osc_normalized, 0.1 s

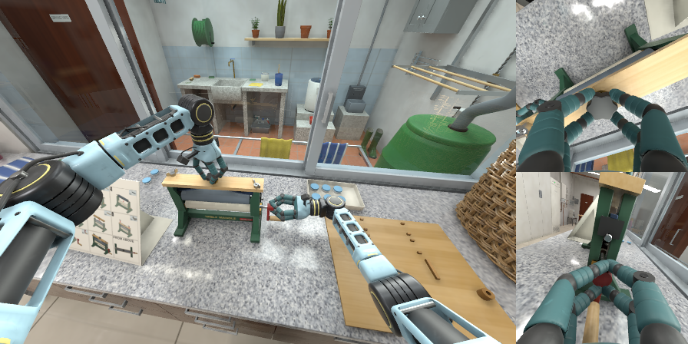R 552 -68 106, 11 99 -11, 97 -8 23, 0, tips 20 3 127, 19 10 133, -19 5 129, -19 -6 130. L 570 143 254, -1 -1 -100, 57 82 -1, 18, tips 18 17 129, 19 -17 130, -19 -17 130, -19 18 130. Base. Camera 139 -3 635, 76 -1 -65, -2 -100 0

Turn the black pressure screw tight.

[0.002, 0.013, -0.001, 0.000, 0.000, 0.000, 1.00, 0.000, 0.000, 0.000, 0.000, 0.000, 0.000, 0.000, 0.000, 0.000, 0.000, 0.000, 0.000, 0.000, -0.002, 0.000, 0.000, 0.000, 0.000, 0.96, 0.000, 0.000, 0.000, 0.000, 0.000, 0.000, 0.000, 0.000, 0.000, 0.000, 0.000, 0.000, 0.000, 0.000, 0.000]
